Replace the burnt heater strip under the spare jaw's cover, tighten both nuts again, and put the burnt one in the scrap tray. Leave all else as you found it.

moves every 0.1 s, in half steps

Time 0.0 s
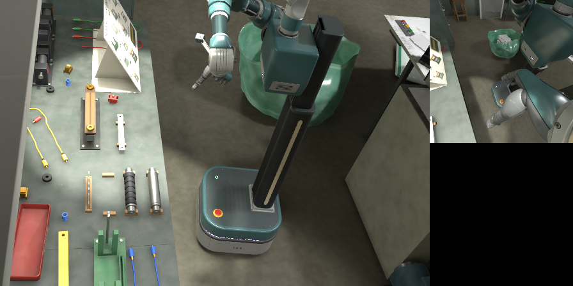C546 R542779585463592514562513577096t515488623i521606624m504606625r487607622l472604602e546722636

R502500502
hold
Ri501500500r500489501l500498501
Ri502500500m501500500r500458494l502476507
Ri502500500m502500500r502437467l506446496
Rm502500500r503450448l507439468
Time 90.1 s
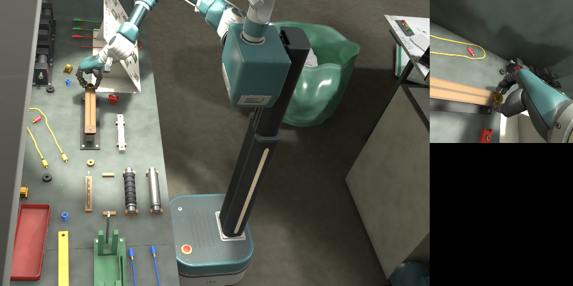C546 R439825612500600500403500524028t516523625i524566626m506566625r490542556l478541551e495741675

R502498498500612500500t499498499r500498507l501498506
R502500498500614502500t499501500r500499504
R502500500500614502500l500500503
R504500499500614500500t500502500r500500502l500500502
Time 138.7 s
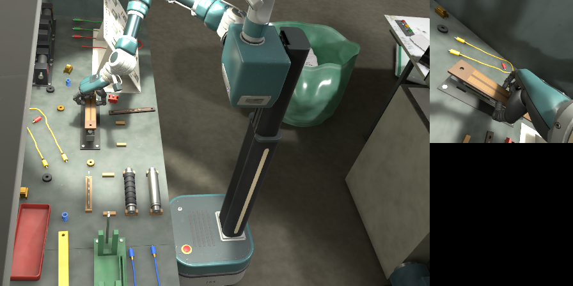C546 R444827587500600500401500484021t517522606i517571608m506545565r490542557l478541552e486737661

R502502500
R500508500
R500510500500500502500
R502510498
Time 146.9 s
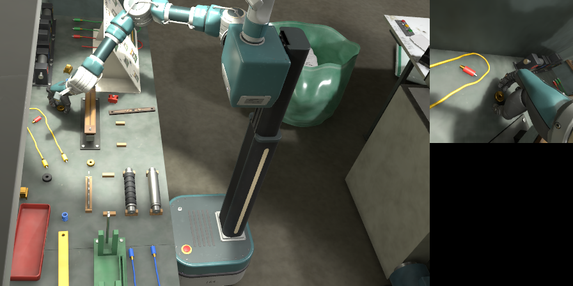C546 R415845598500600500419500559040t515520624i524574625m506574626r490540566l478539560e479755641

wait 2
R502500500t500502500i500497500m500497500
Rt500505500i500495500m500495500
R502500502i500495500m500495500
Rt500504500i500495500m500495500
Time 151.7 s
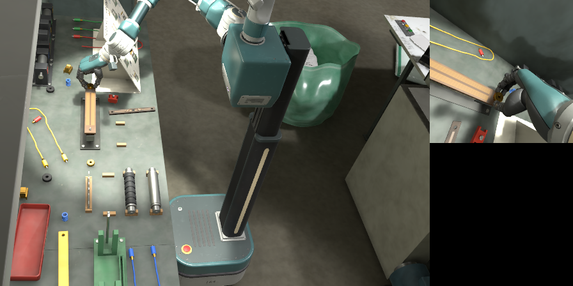C546 R439825613500600500400500495018t516528624i524560625m506560625r490543556l478542551e499740680

hold
hold
R502500500500522500500
R502500500500548500500e476500474
R502500500500578502500
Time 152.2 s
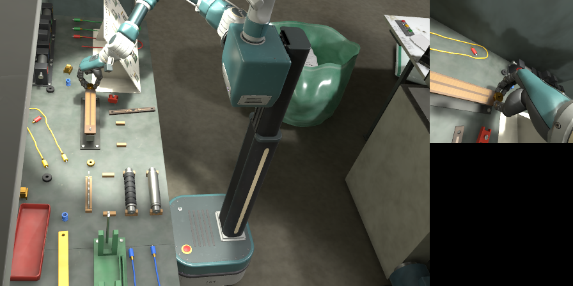C546 R439825613500600499401500516018t515528624i524560625m506560625r490543556l478542551e497740678

R502500500502600502500
R504500499502612500500
R504498499500614500500
R504498499500614502500e458520426
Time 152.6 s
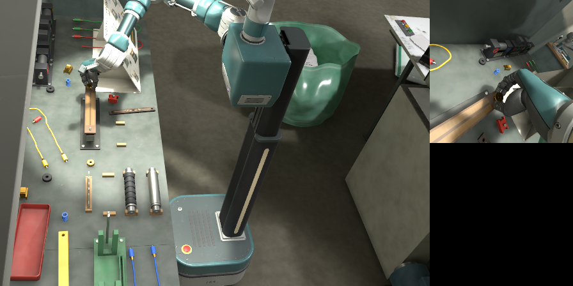C546 R439825613500600499433500574018t515528624i524560625m506560625r490543556l478542551e487744664

R504498499502614502500
R504498499502614500500
R504500499500614500500e476516439
R504500499500612500500e478498441
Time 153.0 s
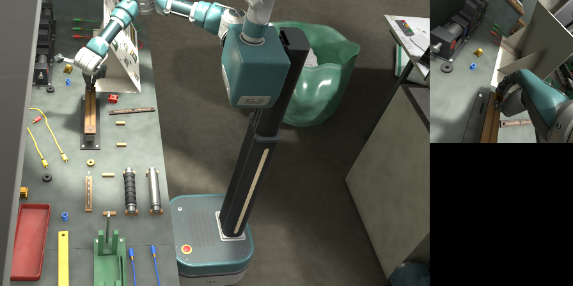C546 R440825613500600500506500600018t514528624i524560625m506560625r490543556l478542551e481748651

R504498497500612500500e484494450
R504498497500614500500e490502463
R504500497500614502500
R504500497500612502500t503518494i498493497
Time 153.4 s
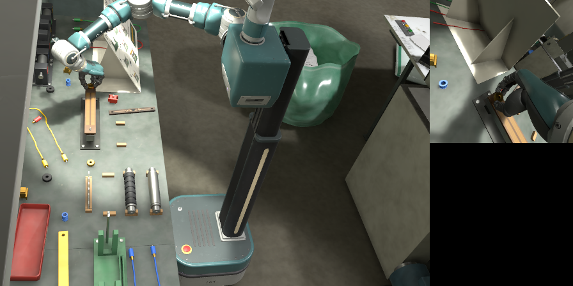C546 R440825613500600500582500557018t514528624i524560625m506561625r490543556l478542551e479748643

R504500497500612500500
R504500497500612500500
R504500497500614502500e513512542
R502500498500614502500
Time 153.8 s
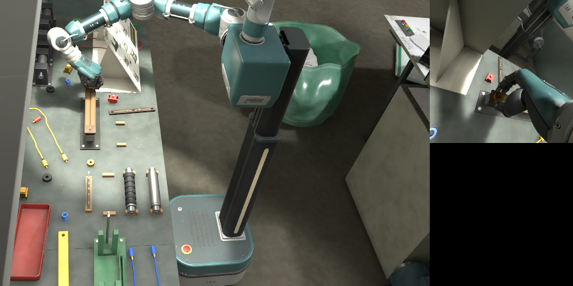C546 R440825612500600500598500482018t516528624i524561625m506561625r490543556l478542551e481752649

R502500498500606502500
R502500500500568500500
R504500499500528500500
hold
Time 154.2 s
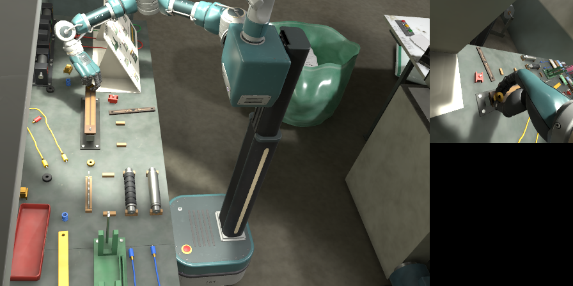C546 R440825612501600500583499444018t515528624i524561625m506561625r490543556l478542551e485753658

hold
R504498499t501513497i499494499m499492497
R502496498t500505499i500498499m500497499
Rt500499500i500501500m500501500
R502498498500496502500t500499500
R502496500500478502500t500498500i500502500m500502500
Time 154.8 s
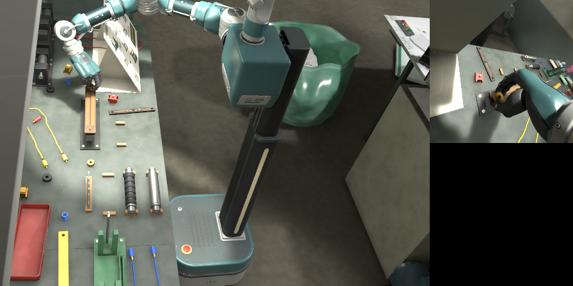C546 R440825612500600500584500445021t515526624i524562625m506562625r490543556l478542551e485752658

R502496500500454500500t500498500i500502500m500502500
R502496498500424500500t500495500i500507500m500507500r500499501l500499501
R502498498500400500500t500497500i500507500m500509500r500500503
R502498498502388500500m500506500r500499504l501498505
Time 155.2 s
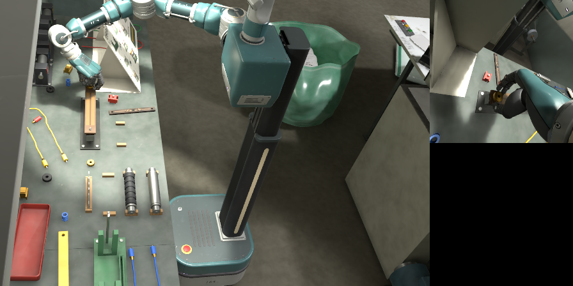C546 R440825612499600499598500480029t515523624i524567625m506567625r490542557l478541551e481752649

R502498498502386498500m500502500r500497505l501499504
R504498497502386498500r500498506l501499506
R502498498500386500500r500499505e493472483
R504498497500388500500l500499503
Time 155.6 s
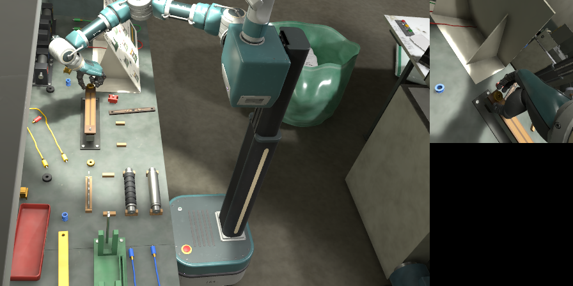C546 R440825612500600500583500556034t515522624i524571625m506571625r490540563l479539557e479748643

R502498500500388500500r500500502
R504500499500388500500l500500501
R504500497500386500500
R504500497500386500500e514462538
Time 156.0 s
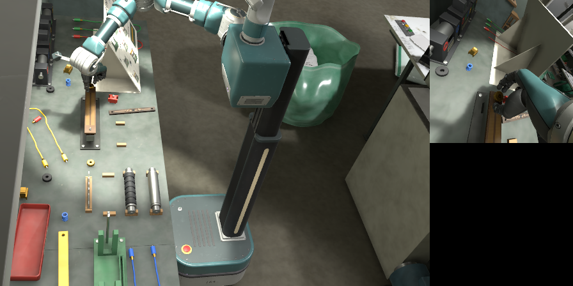C546 R440825612500600499508501600034t515522624i524571625m506571625r490540566l478539559e480741647

R504498497502388500500
R504498499500388500500l501500500
R504500499500388498500e537496579
R504500499500388498500e547508592
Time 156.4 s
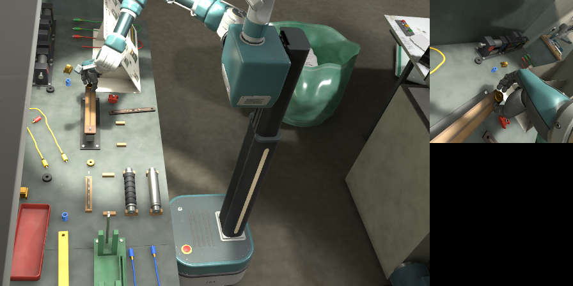C546 R440825612500600500442500581034t515522624i524571625m506571625r490540566l479539559e485736659

R502502500500388500500e559522600
R502502500498386500500e566522597
R502502502500394500500e567522587
R502498502498432502500
